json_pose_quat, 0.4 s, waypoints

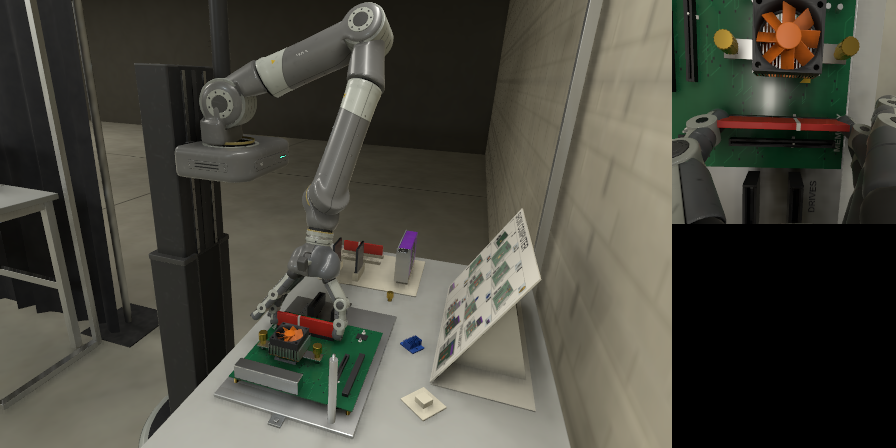R 379 -237 54, -2 -35 -94, -100 1 1, 126, tips 0 -76 176, 30 107 171, 0 73 179, -30 95 176. Base. Camera 674 -950 566, -29 89 -34, 95 32 3
{"arm": {"position": [0.379, -0.237, 0.054], "rotation": [0.130, 0.695, -0.698, 0.118], "gripper": 0.126, "thumb": [0.000, -0.076, 0.176], "index": [0.030, 0.107, 0.171], "middle": [0.000, 0.073, 0.179], "ring": [-0.030, 0.095, 0.176]}, "base": [0.000, 0.000, 0.000]}

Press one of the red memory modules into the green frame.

{"arm": {"position": [0.379, -0.238, 0.055], "rotation": [0.129, 0.695, -0.698, 0.117], "gripper": 0.131, "thumb": [0.000, -0.079, 0.176], "index": [0.030, 0.108, 0.170], "middle": [0.000, 0.076, 0.179], "ring": [-0.030, 0.094, 0.176]}}
